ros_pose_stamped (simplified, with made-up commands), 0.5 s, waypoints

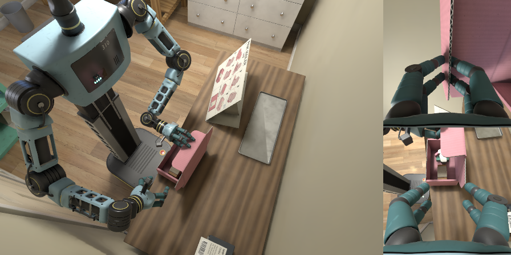R 454 -215 243, 1 64 -77, 100 0 2, 60, tips 18 -38 131, 19 38 131, -19 38 131, -19 -39 131. L 457 25 207, 100 1 -4, -4 0 -100, 0, tips 19 4 129, 19 -10 131, -19 -10 131, -19 4 129. Base. Camera 668 -311 1113, -24 40 -89, 85 53 0
right_pose: {position: {x: 0.4542, y: -0.2153, z: 0.2430}, orientation: {x: -0.661, y: -0.668, z: -0.247, w: 0.236}}
right_gripper: {position: 0.0603}
right_thumb: {thumb_x: 0.0184, thumb_y: -0.0382, thumb_z: 0.1315}
right_index: {index_x: 0.0186, index_y: 0.0383, index_z: 0.1310}
right_middle: {middle_x: -0.0186, middle_y: 0.0383, middle_z: 0.1313}
right_ring: {ring_x: -0.0186, ring_y: -0.0386, ring_z: 0.1312}
left_pose: {position: {x: 0.4571, y: 0.0246, z: 0.2066}, orientation: {x: -0.513, y: 0.505, z: -0.488, w: 0.493}}
left_gripper: {position: 0.0000}
left_thumb: {thumb_x: 0.0185, thumb_y: 0.0041, thumb_z: 0.1294}
left_index: {index_x: 0.0186, index_y: -0.0098, index_z: 0.1306}
left_middle: {middle_x: -0.0186, middle_y: -0.0099, middle_z: 0.1307}
left_ring: {ring_x: -0.0186, ring_y: 0.0039, ring_z: 0.1293}
base: {forward: 0.0000, left: 0.0000, turn_left: 0.000}

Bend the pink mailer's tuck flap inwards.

right_pose: {position: {x: 0.4547, y: -0.2155, z: 0.2426}, orientation: {x: -0.661, y: -0.668, z: -0.247, w: 0.237}}
right_gripper: {position: 0.0604}
right_thumb: {thumb_x: 0.0184, thumb_y: -0.0388, thumb_z: 0.1315}
right_index: {index_x: 0.0186, index_y: 0.0381, index_z: 0.1310}
right_middle: {middle_x: -0.0186, middle_y: 0.0389, middle_z: 0.1313}
right_ring: {ring_x: -0.0186, ring_y: -0.0391, ring_z: 0.1311}
left_pose: {position: {x: 0.4604, y: 0.0248, z: 0.2295}, orientation: {x: -0.592, y: 0.585, z: -0.388, w: 0.396}}
left_thumb: {thumb_x: 0.0185, thumb_y: -0.0074, thumb_z: 0.1235}
left_index: {index_x: 0.0186, index_y: 0.0098, index_z: 0.1211}
left_middle: {middle_x: -0.0186, middle_y: 0.0104, middle_z: 0.1211}
left_ring: {ring_x: -0.0186, ring_y: -0.0129, ring_z: 0.1189}
base: {forward: 0.0001, left: -0.0002, turn_left: 0.000}
